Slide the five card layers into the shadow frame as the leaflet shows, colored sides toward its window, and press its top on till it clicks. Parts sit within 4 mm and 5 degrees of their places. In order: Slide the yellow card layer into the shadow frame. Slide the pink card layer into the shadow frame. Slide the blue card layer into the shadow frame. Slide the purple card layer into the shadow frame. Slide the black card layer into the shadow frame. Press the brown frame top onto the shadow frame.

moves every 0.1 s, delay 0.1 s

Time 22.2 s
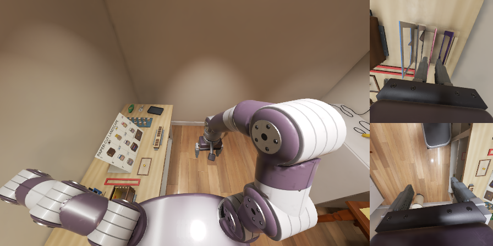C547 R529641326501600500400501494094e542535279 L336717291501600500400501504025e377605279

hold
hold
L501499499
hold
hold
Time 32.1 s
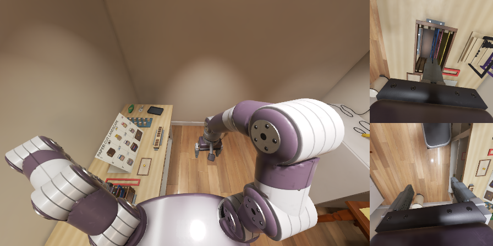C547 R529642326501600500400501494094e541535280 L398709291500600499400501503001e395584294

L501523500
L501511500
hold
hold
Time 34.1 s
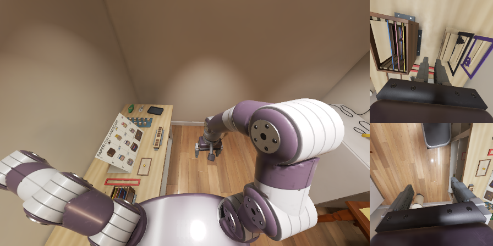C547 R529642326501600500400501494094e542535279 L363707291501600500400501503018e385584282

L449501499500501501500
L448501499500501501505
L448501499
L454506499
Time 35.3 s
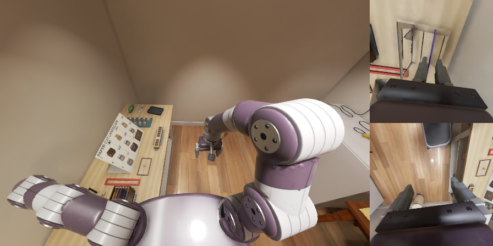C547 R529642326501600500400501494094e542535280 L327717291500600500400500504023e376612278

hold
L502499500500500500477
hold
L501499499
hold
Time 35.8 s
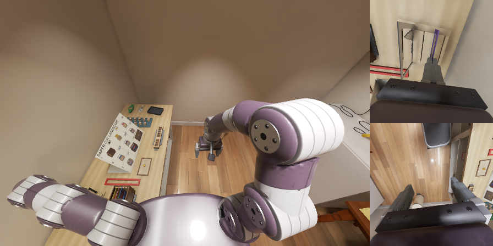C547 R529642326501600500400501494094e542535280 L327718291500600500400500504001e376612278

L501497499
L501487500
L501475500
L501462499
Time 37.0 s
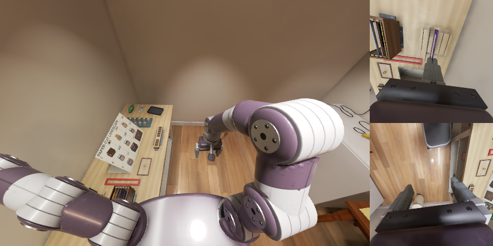C547 R529642326501600499400501494094e542535280 L346684291499600500400499504001e388572278

L555501499500499499500
L555500499
L555500499
L556500499
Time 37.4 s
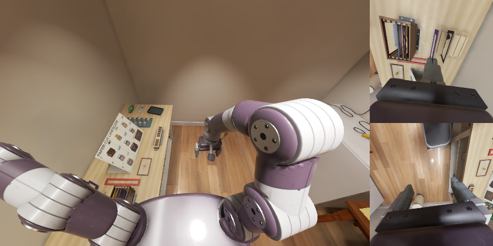C547 R529642326501600500400501494094e542535280 L369685291499600500400499503001e397563280

L556500499
L555501499
L554501499
L548500499
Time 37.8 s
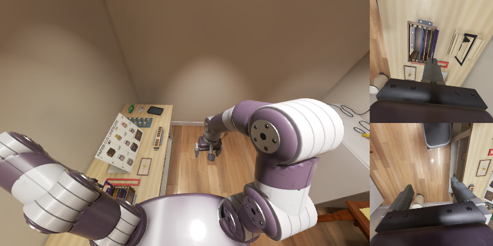C547 R529642326501600500400501494094e541535280 L392685291499600500400499503001e406559283

L538500499
L522500499
hold
hold
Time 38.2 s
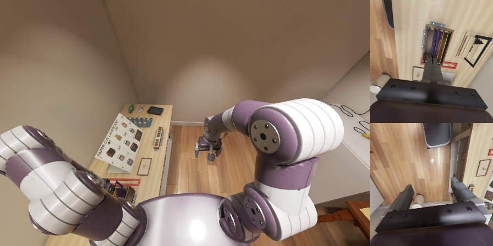C547 R529642326501600500400501494094e541535280 L402685290500600500400500503001e409558286

hold
hold
L501507499e498508502
Re500501499 L501514500500499500500
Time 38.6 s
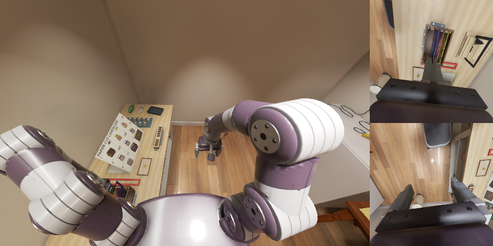C547 R529641326501600500400501494094e541535279 L402686290500600500400500503001e409559286

L501518500
L500521500
L500531500
L500539500
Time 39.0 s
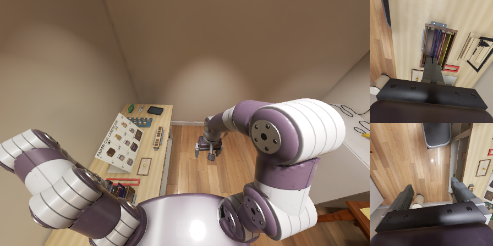C547 R529642326501600500400501494094e541535279 L402697290500600500400500502001e403569290

L501542500
L501540500
L501533500
L500523500501500500500
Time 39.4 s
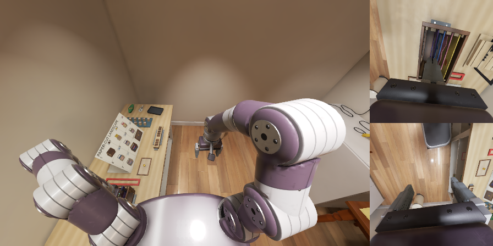C547 R529641326501600500400501494094e542535279 L402714290500600500400500502001e397587295

L500511500
hold
hold
hold
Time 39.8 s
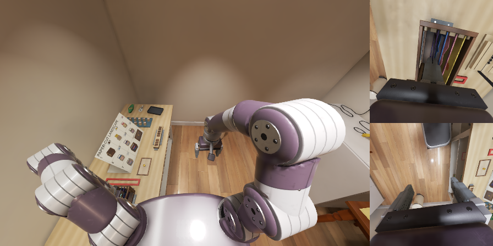C547 R529642326501600500400501494094e541535279 L402717290501600500400501502001e396590295

L501499500500500501510
L501499500500500501508
hold
hold
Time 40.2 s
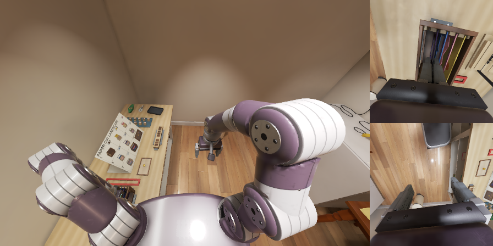C547 R529642326501600500400501494094e541535279 L402717290500600500400500503008e396590295

L501492499
L500480499
L492473499500500500503
L478474499
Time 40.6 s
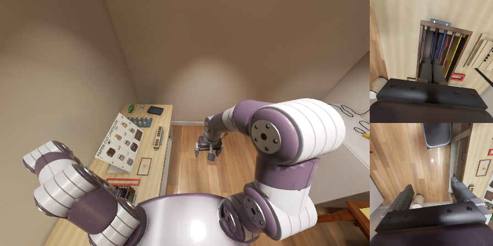C547 R529642326501600499400501494094e541535279 L401710290500600500400500503011e398583293

L463481499
L453492499500500500503
L450500499500501500506
L449502500
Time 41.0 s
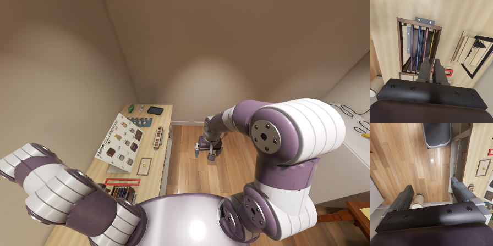C547 R529641326501600500400501494094e541535279 L382706291500600500400500503017e392579286

L449501500500500500503
L450500499
L450501499500500501503
L449501499
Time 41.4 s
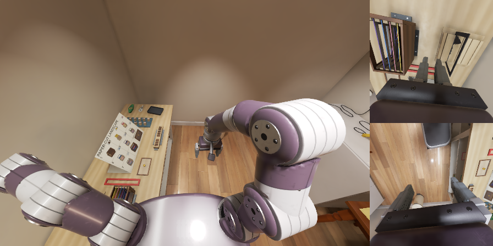C547 R529642326501600500400501494094e542535279 L360707291501600500400501503023e385585281

L456506499
L467515500500501501500
L480521500
L492521500
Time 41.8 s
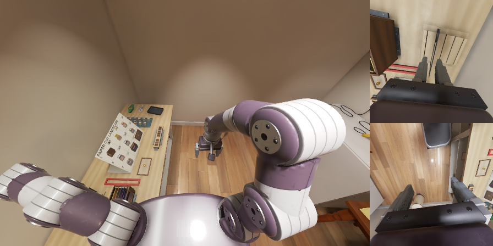C547 R529641326501600500400501494094e542534279 L345713291501600500400501504023e380596280

L499515500
L502507500
hold
hold
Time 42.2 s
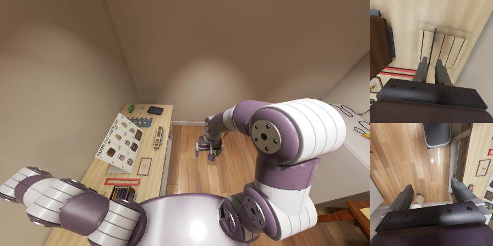C547 R529642326501600500400501494094e542535279 L344717291500600500400500504023e379600280

hold
hold
L501499499500500500477
hold
hold
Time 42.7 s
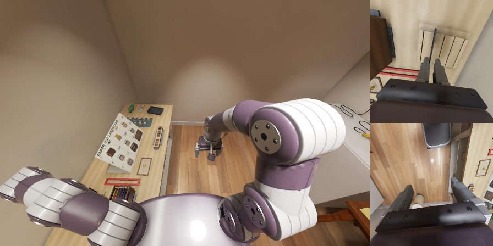C547 R529642326501600500400501494094e542535279 L344717291500600500400500504001e379600280

hold
L501497500
L501487500
L502475499
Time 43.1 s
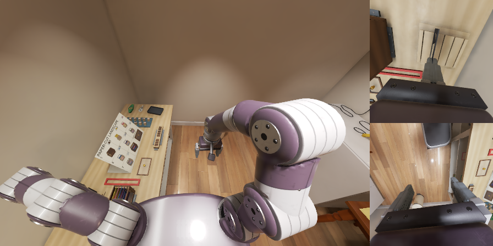C547 R529642326501600500400501494094e542535279 L344715291500600500400500504001e380598280

L502463499
L502455499
L503449499
L507449499
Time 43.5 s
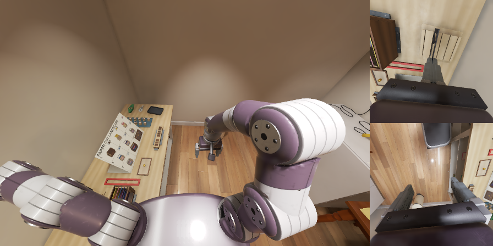C547 R529642326501600499400501494094e542535279 L345697291500600501400500504001e384583278

L521458500
L536470500
L547484500
L552494500500499500500
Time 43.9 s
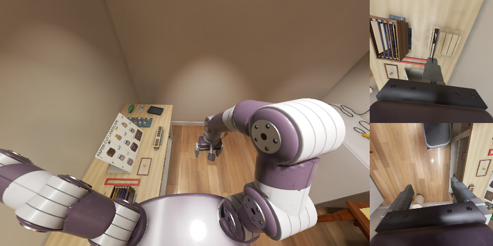C547 R529642326501600500400501494094e542535279 L358684291499600500400499504001e393567278

L554499500
L554501500
L554501500
L555501500
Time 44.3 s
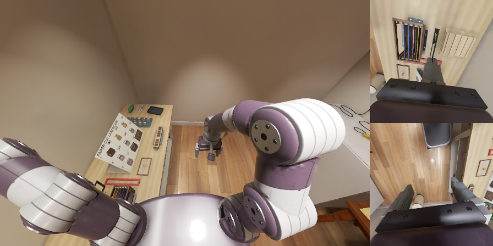C547 R529642326501600500400501494094e541535279 L380684291499600500400499503001e402561281

L555501499
L553500499500499499500
L547500500
Re500501500 L537501500e519499506
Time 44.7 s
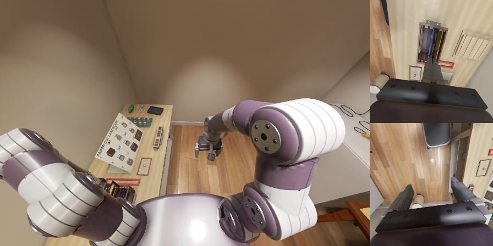C547 R529642326501600500400501494094e541535279 L401685291499600501400499502001e411558285

L521501499e513501503
Le506501500
L502499499
hold
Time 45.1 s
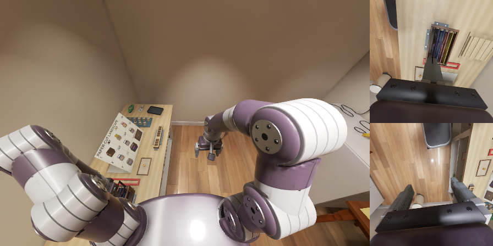C547 R529641326501600500400501494094e541534279 L407685291499600500400499502001e414558285

L501501499
L501506499500500499500
L501512499
L500516500500500500500
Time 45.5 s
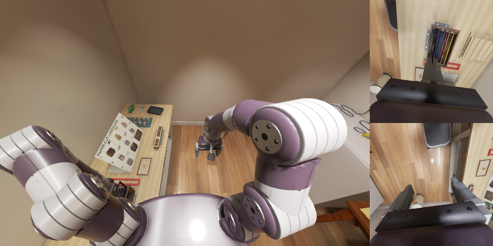C547 R529641326501600500400501494094e541534279 L407687291500600500400500502001e412560287

L500519500
L501526499
L500533500
L500536500
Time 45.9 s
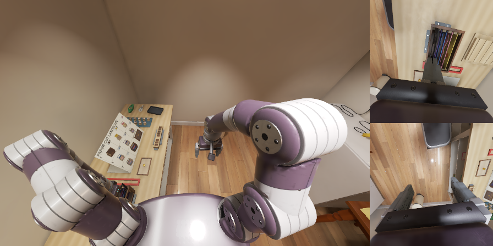C547 R529641326501600500400501494094e541534279 L407699291500600500400500502001e406572291

L501535500
L501529500
L501520500
L500510500
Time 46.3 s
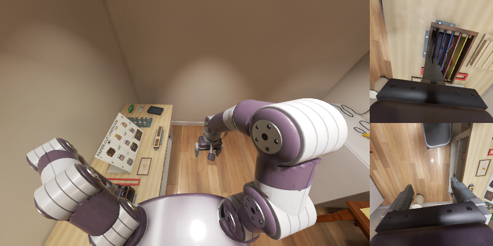C547 R529641326501600500400501494094e542534279 L407712291500600499400500502001e402585295

hold
hold
hold
L501499500500500500510
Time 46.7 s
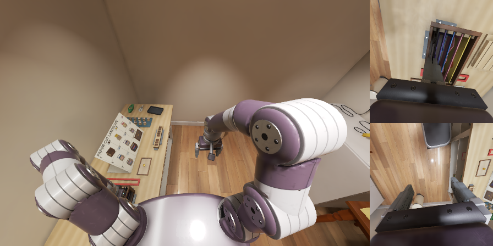C547 R529641326501600500400501494094e541534279 L407713291500600500400500503001e402586295

L501499500500500500508
hold
hold
L501492501
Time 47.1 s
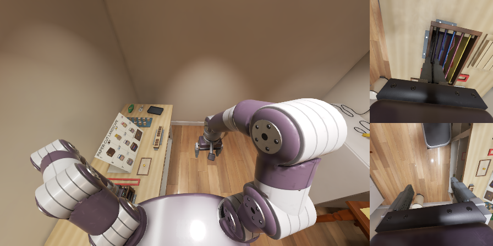C547 R529641326501600500400501494094e541534279 L407713291500600499400500503008e402586295

L502479503
L504479515500500500528
L508491534
L511503548
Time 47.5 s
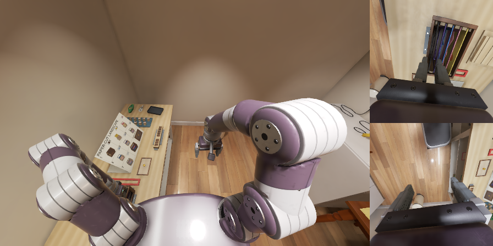C547 R529641326501600500400501494094e541534280 L408707299500600500400500502036e408579300

L511509552
L510511551501501500500e520513533
Re499499502 L510512548e515514534
Re500501501 L509512545e510514537
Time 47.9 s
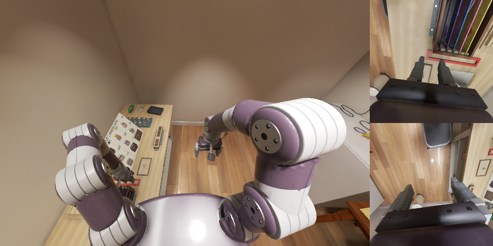C547 R529642326501600500400501494094e541534279 L412712320500600500400500503036e417585314

Re500502499 L508512542e509514535
Re500502500 L508512540e512515526
L508513543
L509515548
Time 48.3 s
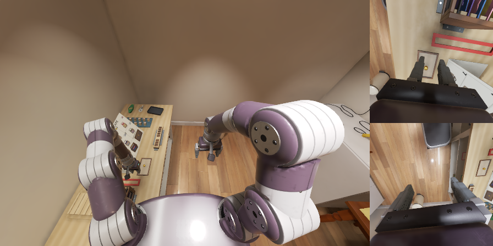C547 R529642326501600500400501494094e541535279 L416718338500600499400500503036e422592326

L509520546
L507527541501501500500
L505531528
L502531512
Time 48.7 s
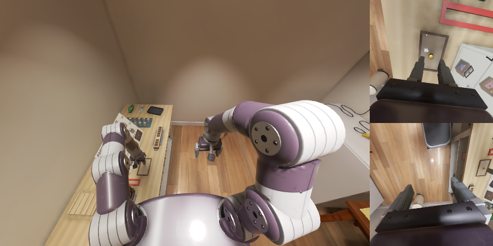C547 R529642325501600500400501494094e541535278 L418729355500600499400500504036e427607331

L501522502
hold
L501501499
hold
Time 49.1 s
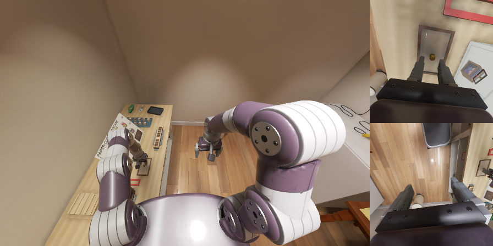C547 R529642325501600500400501494094e541535278 L419735356500600500400500504036e427613331

hold
L499505499500499500500
L498514498500498500500
L498519497500498500500
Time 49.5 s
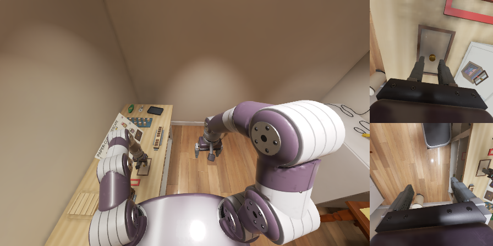C547 R529642326501600500400501494094e541535279 L418738356500600500400500503036e427616331

L499518498
L500512499
hold
hold
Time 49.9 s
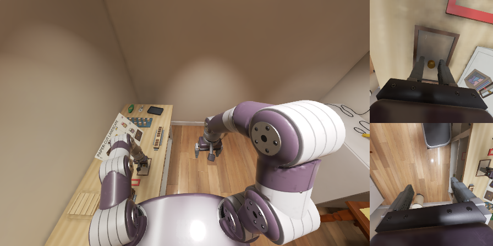C547 R529642325501600500400501494094e541535278 L418744356500600500400500502036e427622330

L501499499
L500499499500500501464
L500499499
hold
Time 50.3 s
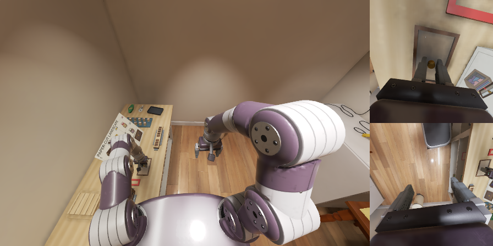C547 R529642326501600500400501494094e541535279 L418744356500600500400500502017e427622330

hold
hold
L501490499
L501476499
